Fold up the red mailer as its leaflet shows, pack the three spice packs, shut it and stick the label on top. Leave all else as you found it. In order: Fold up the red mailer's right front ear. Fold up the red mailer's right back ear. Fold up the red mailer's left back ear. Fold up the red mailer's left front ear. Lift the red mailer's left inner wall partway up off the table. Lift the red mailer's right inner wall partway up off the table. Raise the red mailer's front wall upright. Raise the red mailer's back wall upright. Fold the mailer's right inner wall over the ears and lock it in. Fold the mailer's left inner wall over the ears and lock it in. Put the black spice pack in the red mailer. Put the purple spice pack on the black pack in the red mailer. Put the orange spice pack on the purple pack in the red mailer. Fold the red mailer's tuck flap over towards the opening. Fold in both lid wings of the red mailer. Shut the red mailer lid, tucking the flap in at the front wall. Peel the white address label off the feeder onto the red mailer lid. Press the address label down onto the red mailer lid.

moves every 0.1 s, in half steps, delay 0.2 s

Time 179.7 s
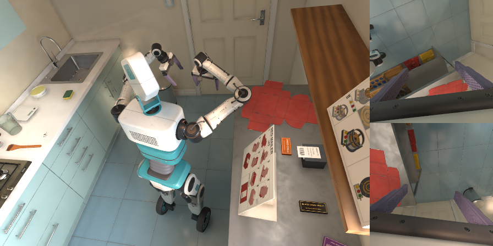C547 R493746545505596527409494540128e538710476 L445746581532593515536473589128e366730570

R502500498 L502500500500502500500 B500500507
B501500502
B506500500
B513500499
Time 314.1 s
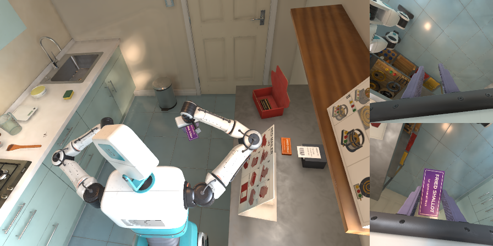C547 R466741459490592538404501471054e536714408 L378767451515598509434503575040e302727416

B568501513
B570501513
B571501514
B571501514
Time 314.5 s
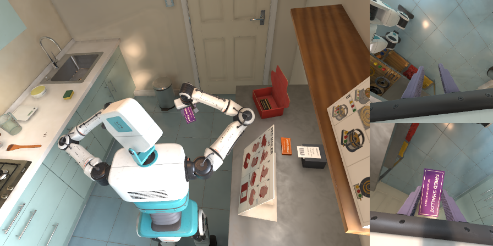C547 R462741491488592537405501468054e534714442 L375767479515598510431503572040e301727441

B571501514
B571501514
B569501513
B567500513
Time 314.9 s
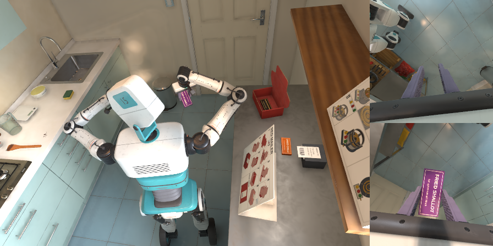C547 R457741524486592537407501463054e531714479 L370767509514598510428503569040e298727468

B566500513
B563501512
B560501511
B556501511
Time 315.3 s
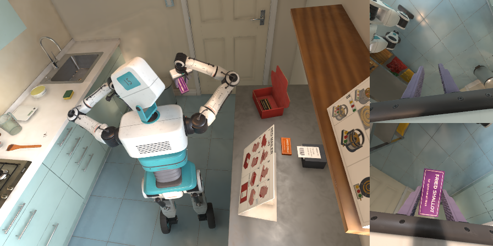C547 R452741556485592536408501460054e527714514 L365767537514598511425503566040e295727493

B553500511
B548500509
B544500508
B539501508
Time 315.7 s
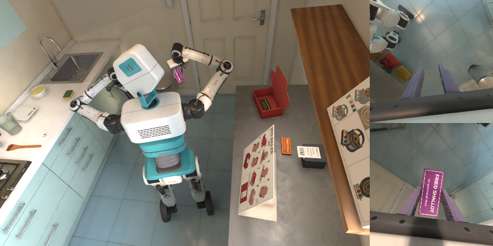C547 R446741582484592536410501457054e523714543 L360767560513598511423503563040e291727514

B533501507
B528500505
B522500504
B516500503
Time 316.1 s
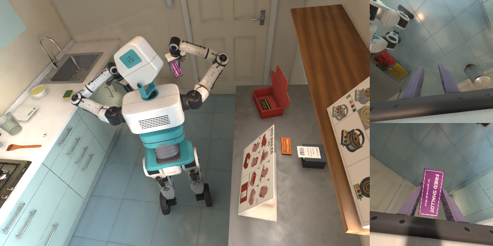C547 R441741599483592535411501455054e519714563 L356767575513598512421503562040e288727529

B511500502
hold
hold
hold
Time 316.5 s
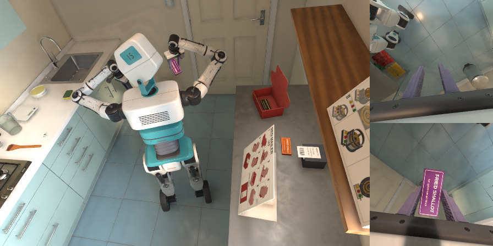C547 R439741606483592535411501454054e517714572 L354767581513598512421503561040e286727536

hold
hold
hold
B501500497
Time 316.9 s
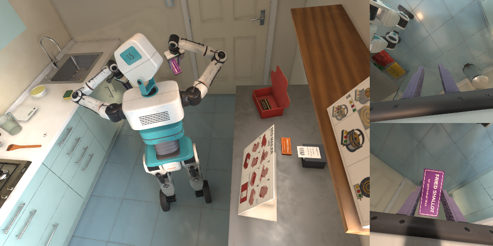C547 R440741605483592535411501454054e517714572 L355767581513598512421503561040e286727536

B503500492
B505500486
B507500479
B510500473
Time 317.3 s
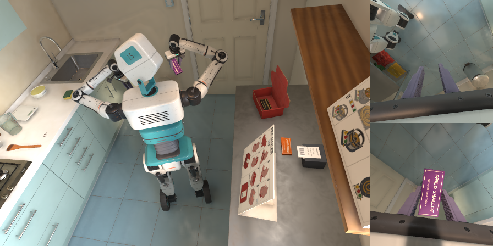C547 R441741606483592536410501455054e518714572 L356767583513598512422503562040e287727538

R502500500 L502500500 B512500467
B514499460
B516499455
B518499450
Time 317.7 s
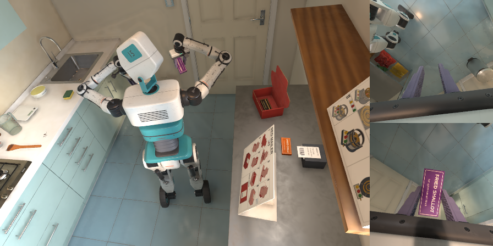C547 R451741607487592537407501464054e524714567 L364767592514598510428503569040e291727552

B519499445
R500500500 B521499440
R502500498 L502500500 B522499435
B524498432
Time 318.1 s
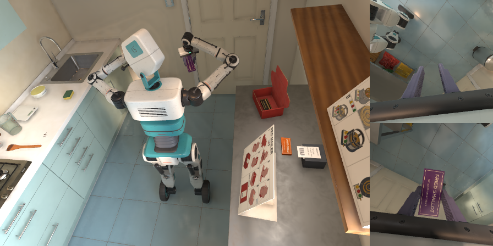C547 R469741608493592539402501479054e534714557 L381767607516598508440503580040e301727578

B525498429
B526498425
B527498422
B528498421
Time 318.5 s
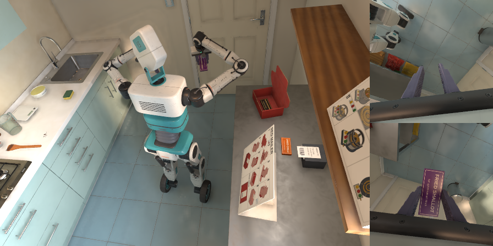C547 R493741604501592539400501501054e545714541 L407767623517598504459503591040e322727611

B528498420
B529498418
B529498418
B529498418
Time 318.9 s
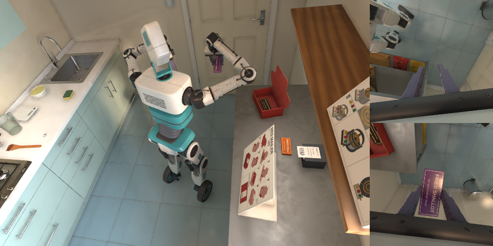C547 R519741594511592538403501526054e553714520 L440767633517598500483503598040e354727642

B528498418
B528498419
B528498421
B527498423
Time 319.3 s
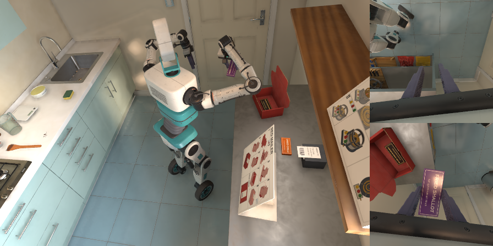C547 R541741577520592534413501550054e556714496 L475767635517598495508503600040e395727666

B526498426
B525498429
B524498432
B522499436
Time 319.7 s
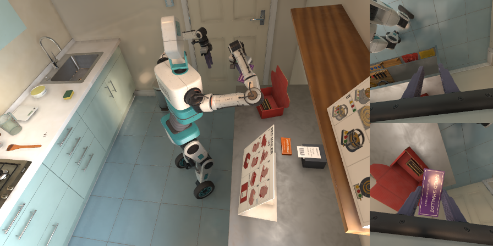C547 R558741556527592528427501569054e553714474 L507767629515598492532503595040e437727677

B521499441
B519499445
B517499450
B515500456
